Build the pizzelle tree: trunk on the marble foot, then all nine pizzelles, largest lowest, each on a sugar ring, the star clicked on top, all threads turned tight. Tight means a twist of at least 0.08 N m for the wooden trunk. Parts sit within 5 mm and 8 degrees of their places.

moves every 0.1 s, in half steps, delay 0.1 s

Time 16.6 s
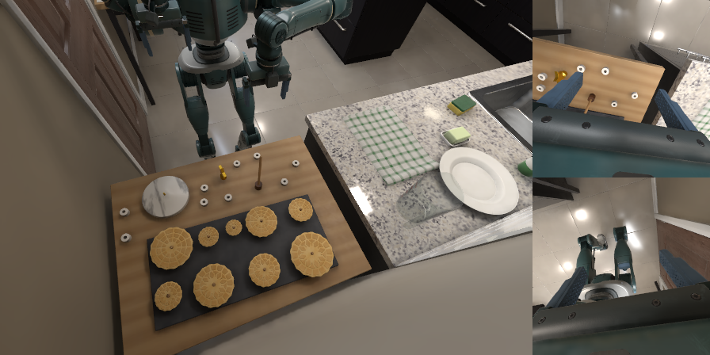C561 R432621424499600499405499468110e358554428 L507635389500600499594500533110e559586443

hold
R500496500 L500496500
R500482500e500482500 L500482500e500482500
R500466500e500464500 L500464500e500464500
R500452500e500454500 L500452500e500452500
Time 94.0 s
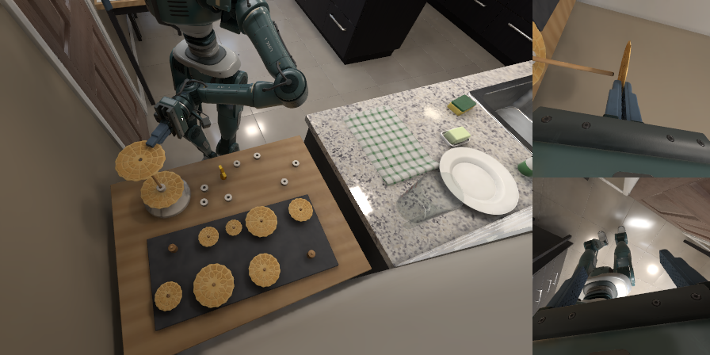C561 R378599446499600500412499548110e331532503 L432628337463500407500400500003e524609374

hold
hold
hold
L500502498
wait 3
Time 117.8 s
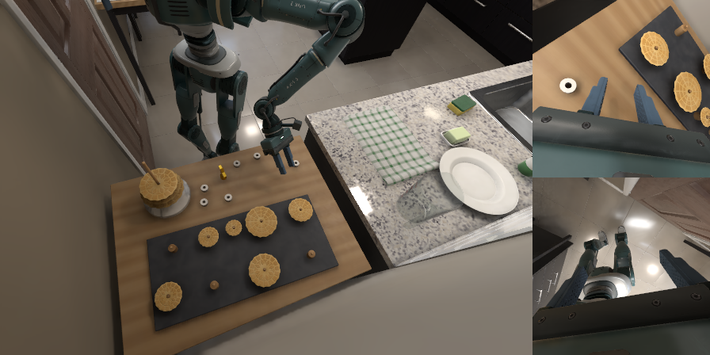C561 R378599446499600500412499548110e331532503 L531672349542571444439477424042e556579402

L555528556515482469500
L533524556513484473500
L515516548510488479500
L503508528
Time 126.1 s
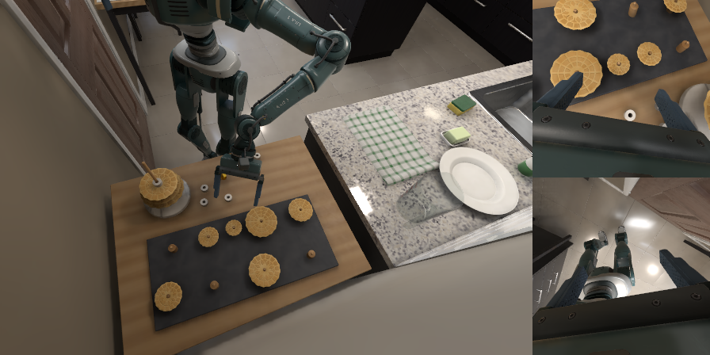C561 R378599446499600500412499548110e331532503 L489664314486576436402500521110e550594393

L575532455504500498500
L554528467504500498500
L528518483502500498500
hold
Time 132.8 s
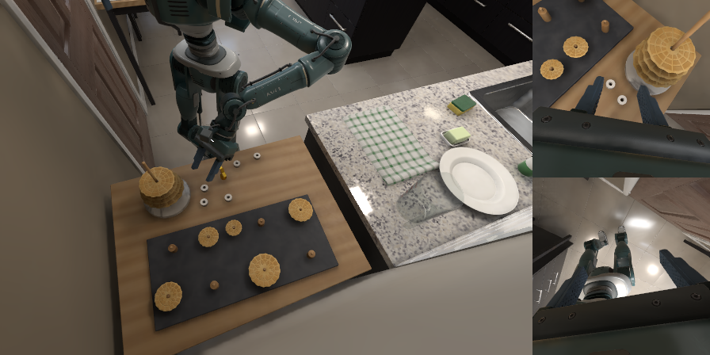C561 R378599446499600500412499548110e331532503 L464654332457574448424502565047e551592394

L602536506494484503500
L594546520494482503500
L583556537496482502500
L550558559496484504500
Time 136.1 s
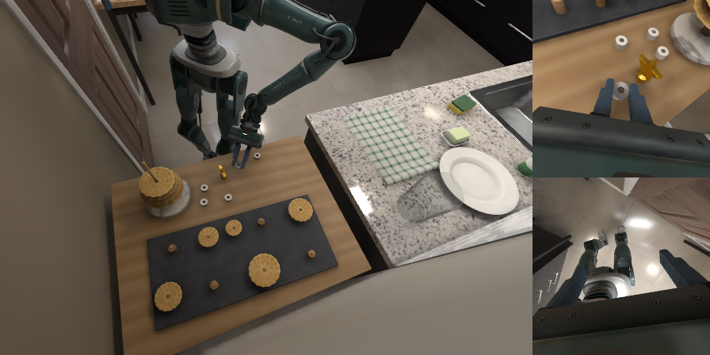C561 R378599446499600500412499548110e332532503 L486677352473564428406500535023e554590399

L510442404500492500500
L499440409500492502500
L487434412500490502500
L476434419500490500500
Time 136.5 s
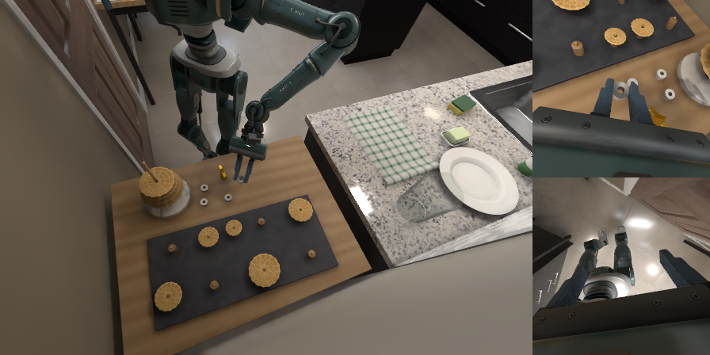C561 R378599446499600500412499548110e332532503 L489666332477564427404500530023e555586400

L465430424500492500500
L457430433500492500500
L446428442500492500500e467522452
L439430452500492500500e461518450
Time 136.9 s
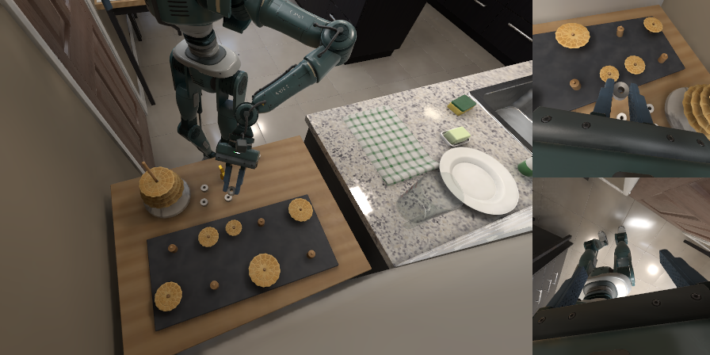C561 R378599446499600500412499548110e332532503 L482651316482565426403500524023e551591395

L430430459498492500500e450516443
L422436472500490500500e442516440
L413438487500492502500e436518441
L409442501500492502500e427516442
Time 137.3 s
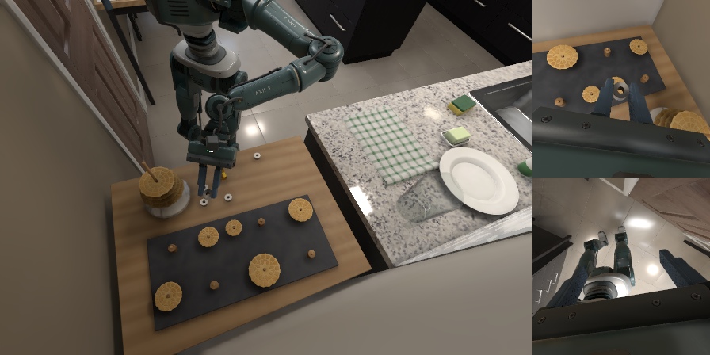C561 R378599446499600500412499548110e332532503 L468637307487565425402501518023e541594383

L408454519500492500500
L408462535500492500500
L410474551500492500500
L417484564500492500500
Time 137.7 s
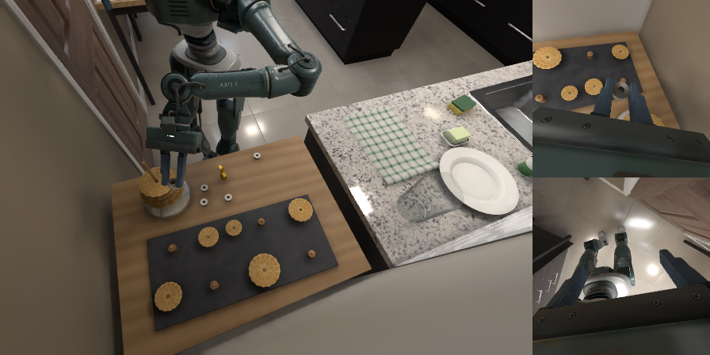C561 R378599446499600500412499548110e332532503 L449627311491564424401500512023e526597372

L426496575500492500500
L435506582500492500500
L453512572500492498500
L468514557500494498500
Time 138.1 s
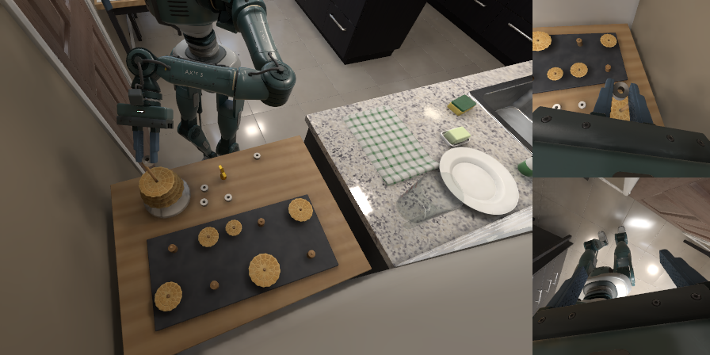C561 R378599446499600500412499548110e332532503 L433625326495564423400500506023e510600365

L483508532
hold
hold
hold
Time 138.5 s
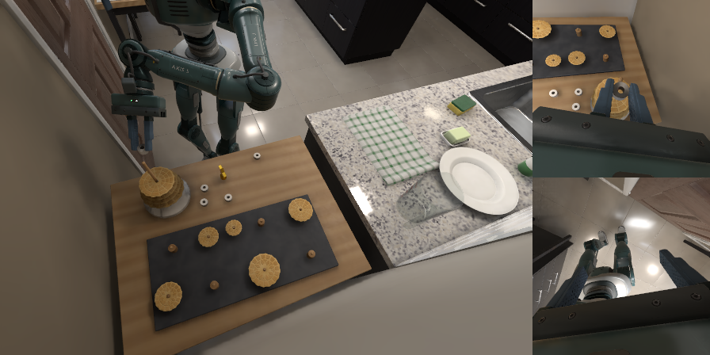C561 R378599446499600500412499548110e332532503 L429627333498564423400501503023e504602364

L500502480
L498504462
L500504462
L500504476
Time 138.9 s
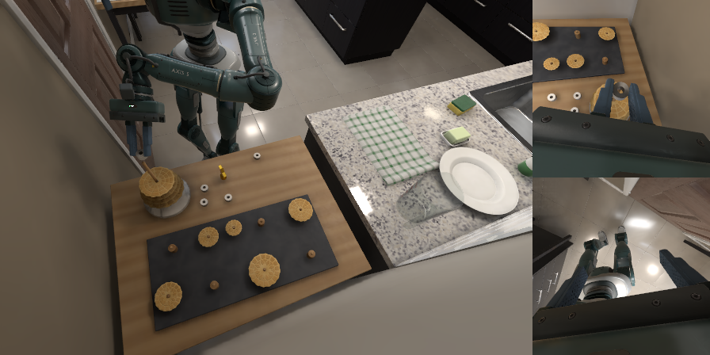C561 R378599446499600500412499548110e332532503 L429627328498564423400501503023e504602364

L501514488
L498528496
L500546500
L500558500
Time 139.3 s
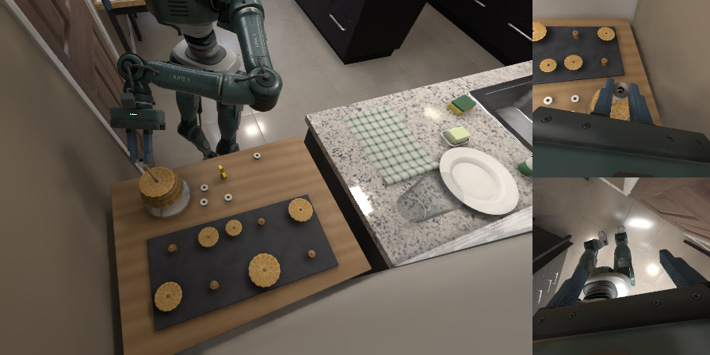C561 R378599446499600500412499548110e331532503 L429631326498564423400500503023e504603364

L502572500
L502578500
L502574502
L500562500
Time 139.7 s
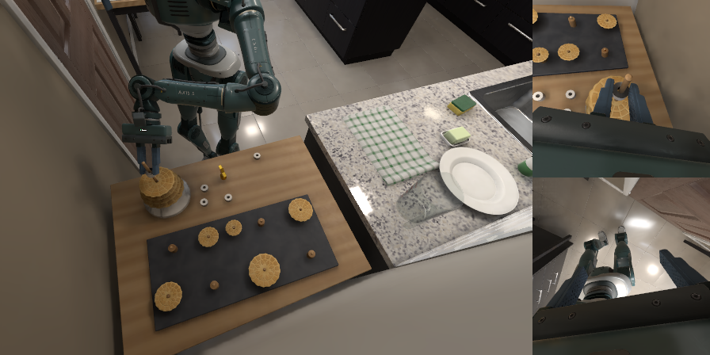C561 R378599446499600500412499548110e331532503 L429646326498564423400500503023e505609366

L500544500
L500528500500500500511e498504502
hold
L500502500
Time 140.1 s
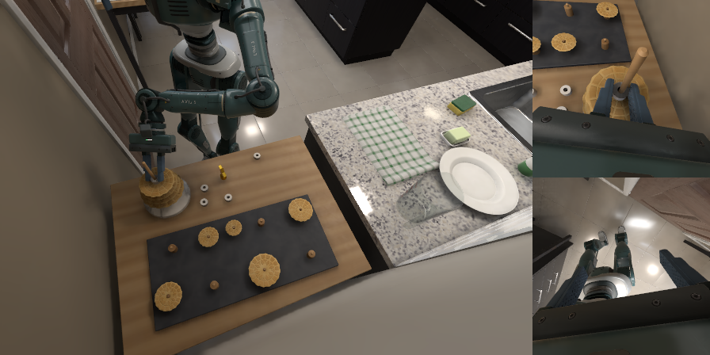C561 R378599446499600500412499548110e331532503 L429654326498564423400500503028e505612367

hold
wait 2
L501488526
L505480551500500500540
L530480559500498500540
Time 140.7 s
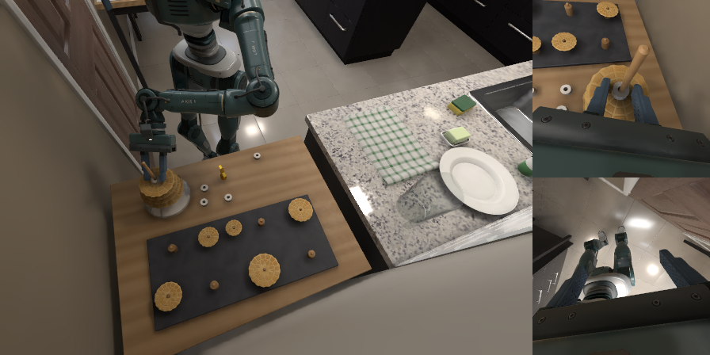C561 R378599446499600500412499548110e331532503 L429654328498564423400500503034e505612367

L563488551500496500540
L591498519500494500540
L606506485500494500540
L607512455500494500540
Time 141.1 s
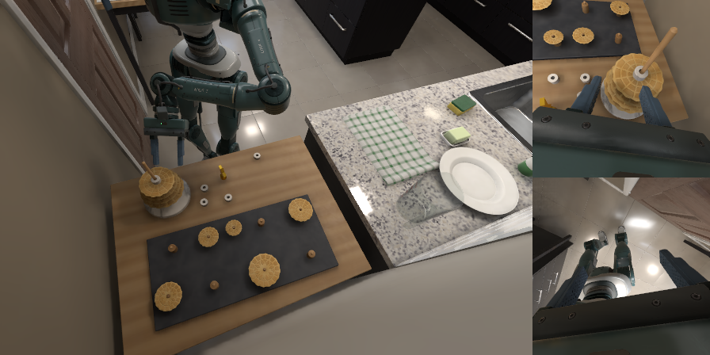C561 R378599446499600500412499548110e331532503 L440651337499564423400500501063e515610370

L599516438500496500536
L592518427500496500500
L588520423500494500500
L583520418500494500500
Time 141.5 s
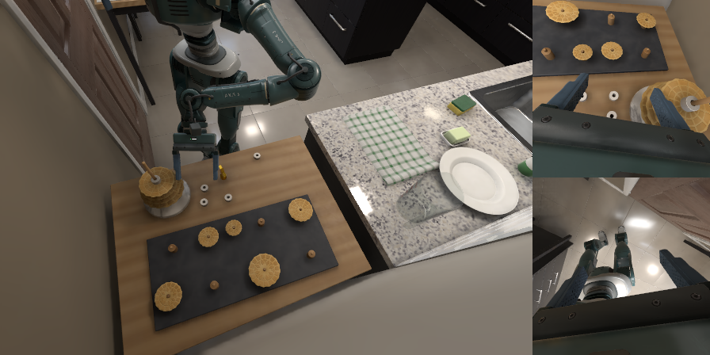C561 R378599446499600500412499548110e331532503 L461654326502564423400500498099e533604378

L579520416500494500500
L577522413
L575522413500496500500
L575522411498494500500
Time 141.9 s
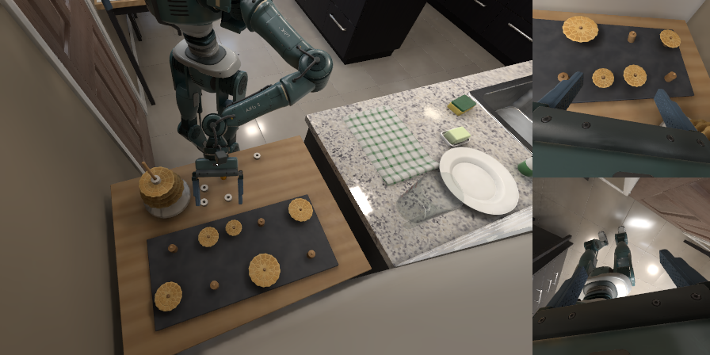C561 R378599446499600500412499548110e331532503 L477659308505565424400500494108e539601382

L571522413500494500500
L567524410500496500500e482504484
L566524408500496500500
L563526410498494500500
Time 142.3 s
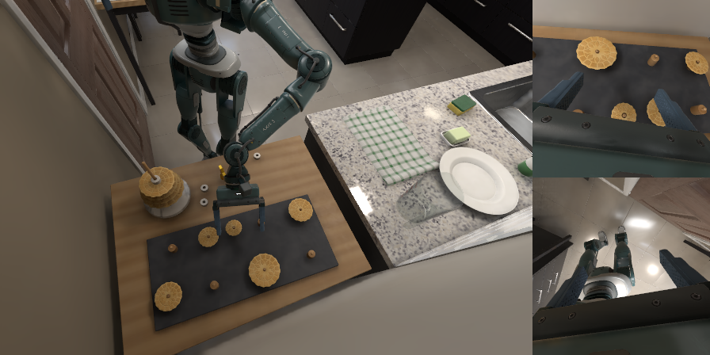C561 R378599446499600500413499548110e331532503 L493664289508565424400500490108e537601381

L561526414498494500500
L552526425
L538522442500496500500
L517514468
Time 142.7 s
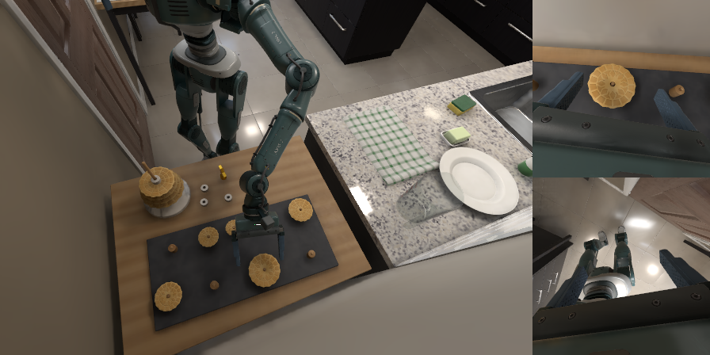C561 R378599446499600500412499548110e331532503 L506669271510564424401500487108e529605376

L503504488
hold
hold
hold
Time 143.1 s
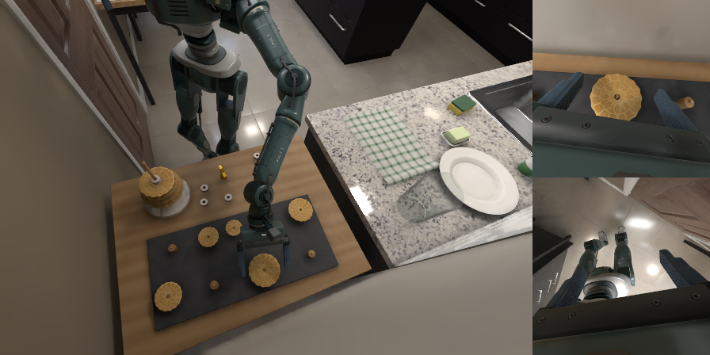C561 R378599446499600500412499548110e331532503 L508671267511564424401500486108e525606374

hold
L498502502
L498504502
hold
hold
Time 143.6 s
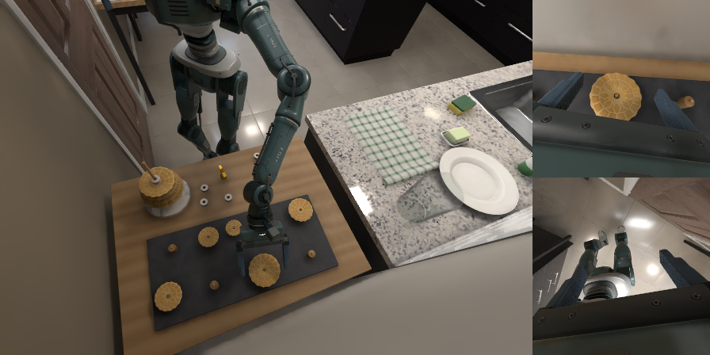C561 R378599446499600500412499548110e331532503 L508671267511564424401500486108e525607374

hold
L502524498
L504544496
L502544498
L500524500500500500476
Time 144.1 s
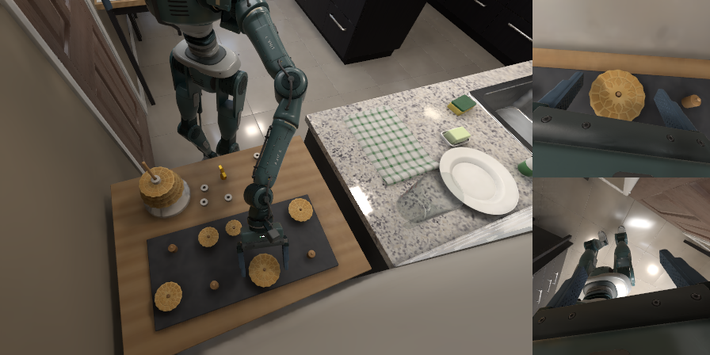C561 R378599446499600500412499548110e331532503 L508676266511564424401500486108e522609373

L500510500
L500504500
hold
hold
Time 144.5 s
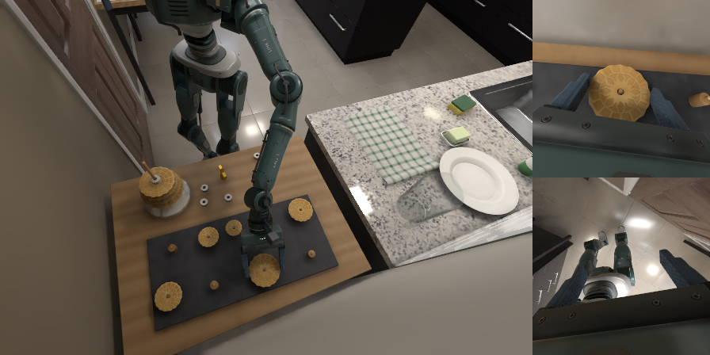C561 R378599446499600500412499548110e331532503 L508679266511564424401500486089e520611373

L496482504500502500500
L487460511500504500500
L465442525500508500500
L444436539500512500500
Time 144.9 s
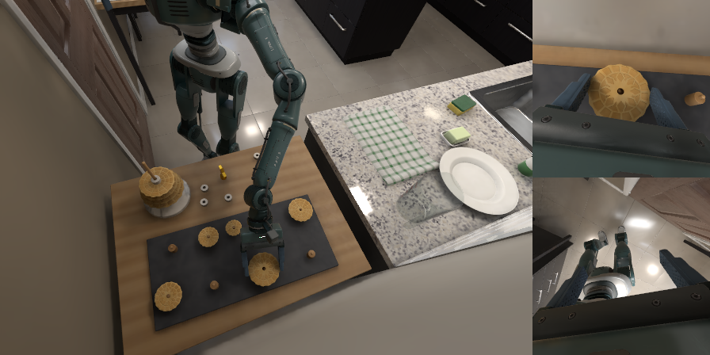C561 R378599446499600500412499548110e331532503 L507676267510564424401500487088e524609374

L431434547500514500500
L426436551500514500500
L424440553500514500500
L422440556500516500500
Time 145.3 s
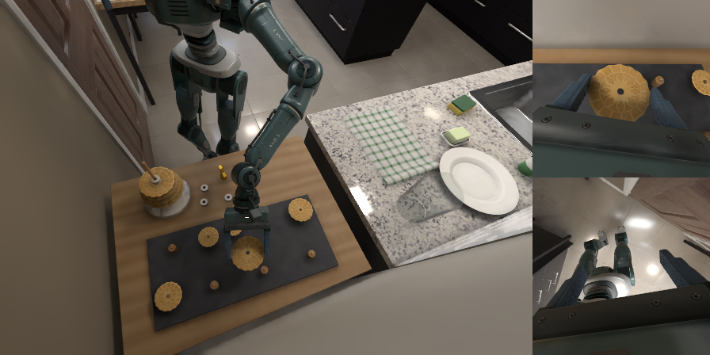C561 R378599446499600500412499548110e331532503 L494662277504564423400500496088e532602377

L420442556502516500500
L420446556502516500500
L420448556500514500500
L420452558500514500500e498484496
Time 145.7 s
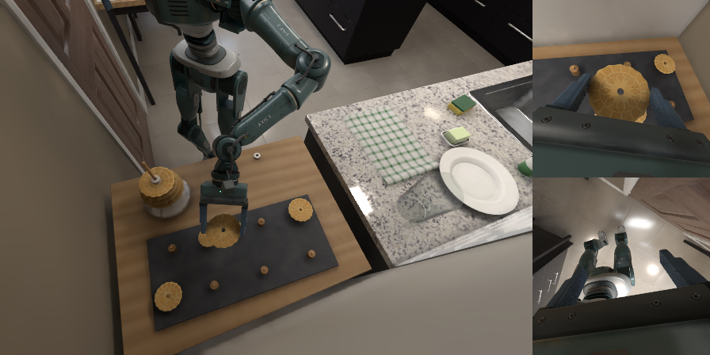C561 R378599446499600500412499548110e331532503 L478650289495564424400501507088e536598379

L418452560500516502500
L416452560502516500500
L418456560502514500500
L418458560500514500500
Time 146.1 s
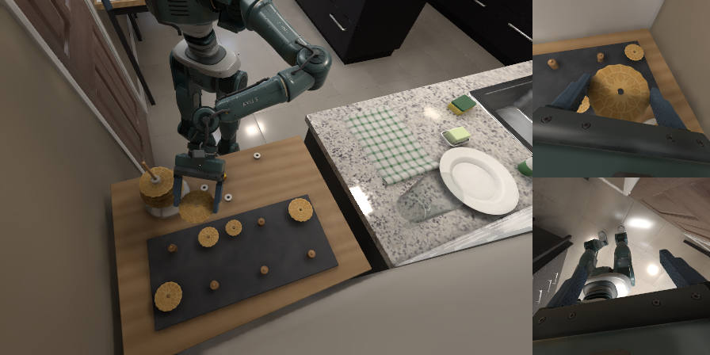C561 R378599446499600500412499548110e331532503 L461640302487564425402500518088e535596378

L415460562500516500500
L415462562500516500500
L413468564500516500500
L415476564500514500500
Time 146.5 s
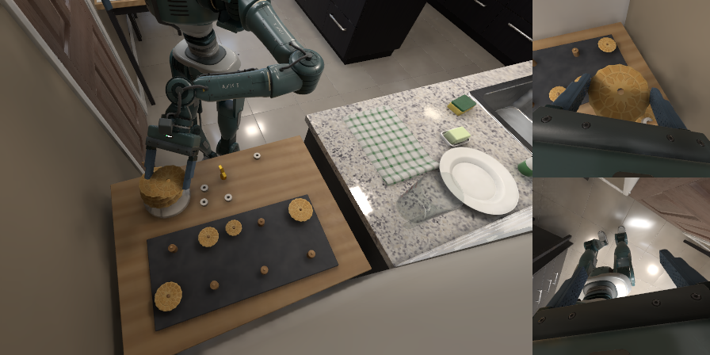C561 R378599446499600500412499548110e331532503 L444631315479564426404501528088e528596373

L430494553502512500500e456502477
L450510537502510500500e467502485
L474510517
hold
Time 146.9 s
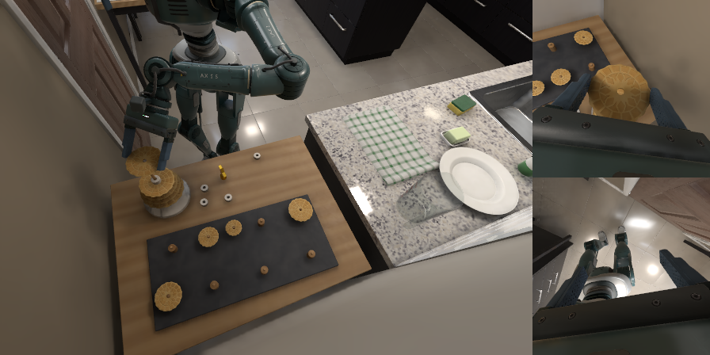C561 R378599446499600500413499548110e331532503 L430629326472565429407501537088e520596369

L500500500
hold
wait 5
L498502498
L494508497
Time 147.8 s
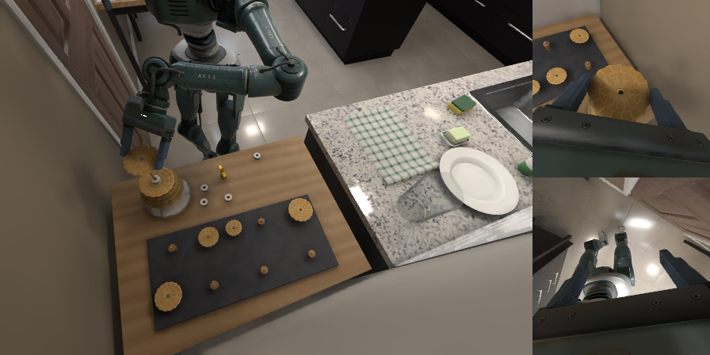C561 R378599446499600500412499548110e331532503 L429630326472565429407500537088e519597368

L494518497
L498530500
L502542500
L502550500
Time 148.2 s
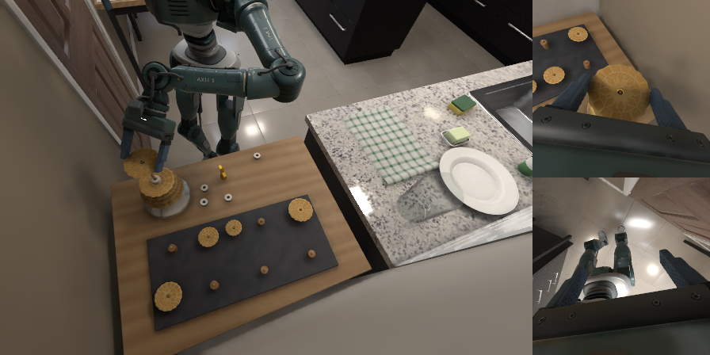C561 R378599446499600500412499548110e331532503 L428633326472565429407500537088e518598368

L500560500
L500566500
L500560500498500500500
L502552500
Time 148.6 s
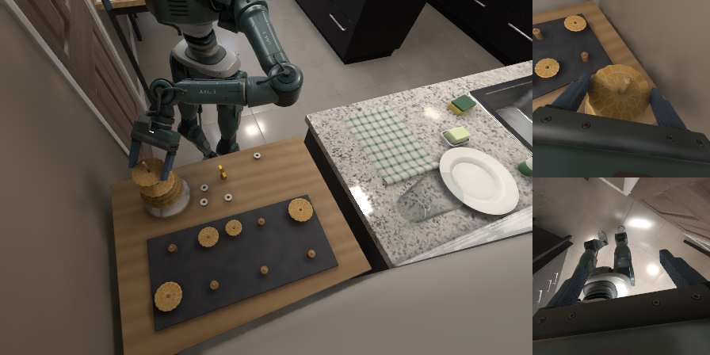C561 R378599446499600500412499548110e331532503 L428645326472565429407500537088e518603369

L500536500
L500524500500500500514
hold
L502504500
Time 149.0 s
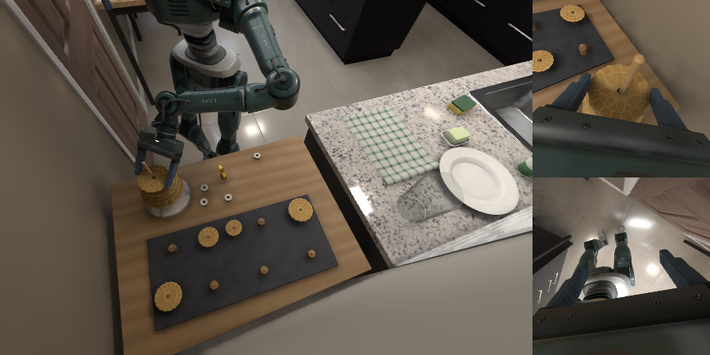C561 R378599446499600500412499548110e331532503 L428653326472564429407500537092e517607370

hold
L500500500
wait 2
L501482506
L502464516500496500460
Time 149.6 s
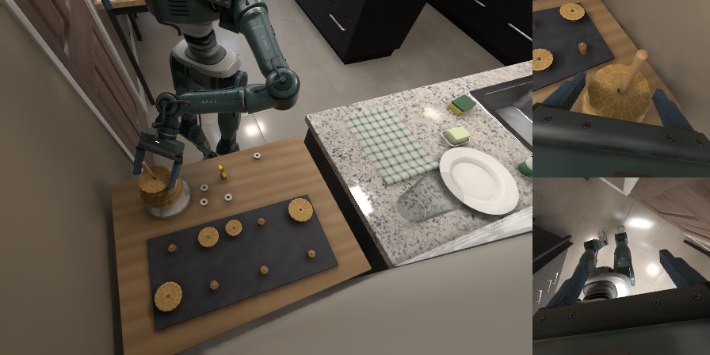C561 R378599446499600500412499548110e331532503 L428654326472564429407500537102e517607370

L512462539500488500460
L528476557500478500460
L565492551500472500460
L597506534500470500462
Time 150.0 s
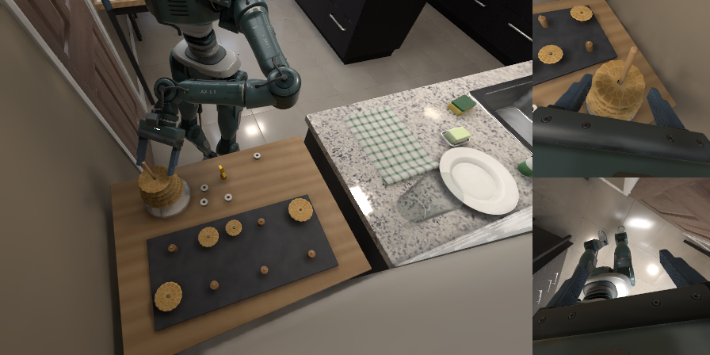C561 R378599446499600500412499548110e331532503 L431648333477564427404500530080e518606370

L615516518500470500500
L616520510500470498500
L616524506500470498500
L612526505500470500500
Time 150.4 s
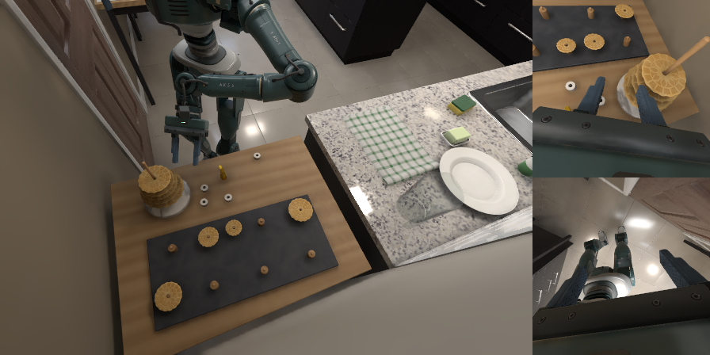C561 R378599446499600500412499548110e331532503 L453650338494564423400500508044e530604377

L614528506500468500500
L614530508500468500500
L613534512500470498500
L611536517500470498500
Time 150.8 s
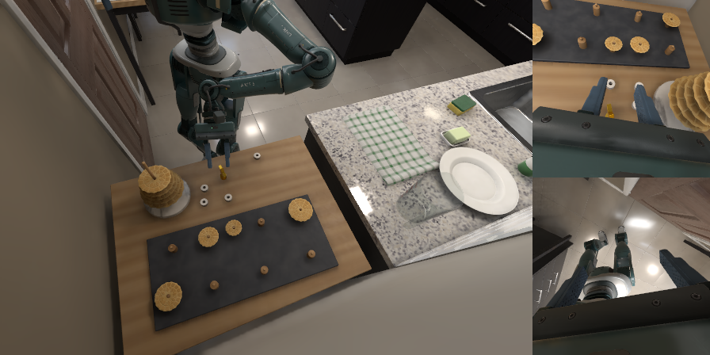C561 R378599446499600500412499548110e331532503 L476655339511564424401500486042e543600386

L606540527500470500500
L599544536500470500500
L585552553500470500500
L565554569500468498500
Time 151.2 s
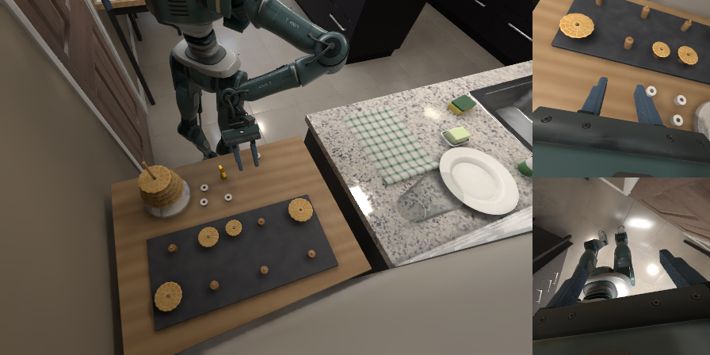C561 R378599446499600500412499548110e331532503 L498664345527564428406500465042e550594393

L534554586500468498500
L503548591500472500500e469552473
L484536581500476500500
L478522560500480500500
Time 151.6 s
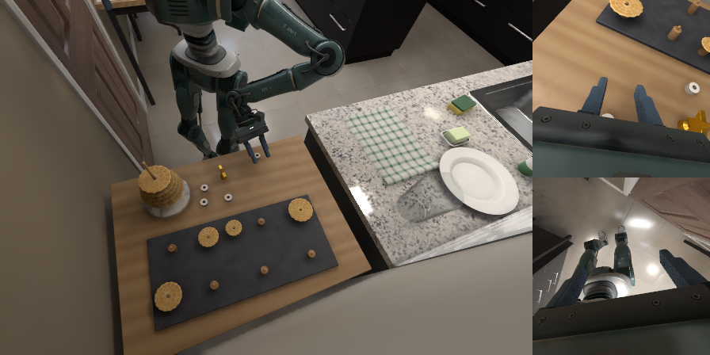C561 R378599446499600500413499548110e331532503 L507675361542564436416500446042e548600392

L484512537
hold
hold
hold
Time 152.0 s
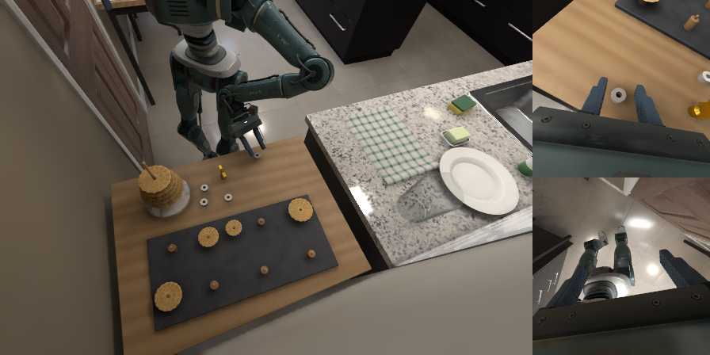C561 R378599446499600500412499548110e331532503 L504677370547564439421500438042e543608389

L500520496
L500536496
L500536498
L498522500500500500479
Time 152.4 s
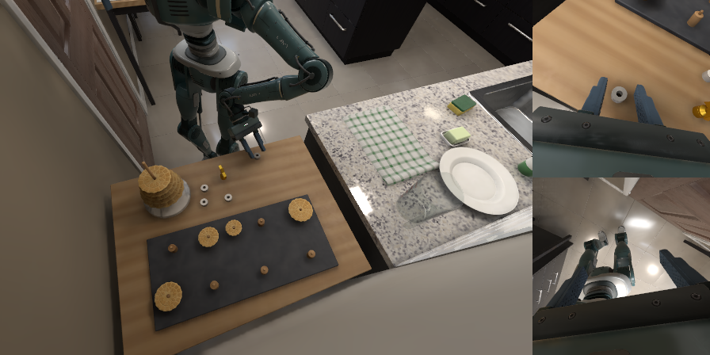C561 R378599446499600500412499548110e331532503 L504681369547564440421500438042e542609388

L500512500
hold
L500502500
hold
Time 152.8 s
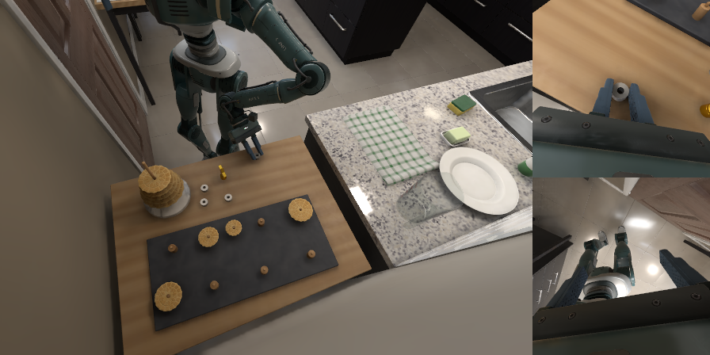C561 R378599446499600500412499548110e331532503 L504684369547564439421500438023e541611388

hold
L502482496
L503464486500504500500
L504454458500512500500
L499450430500522500500
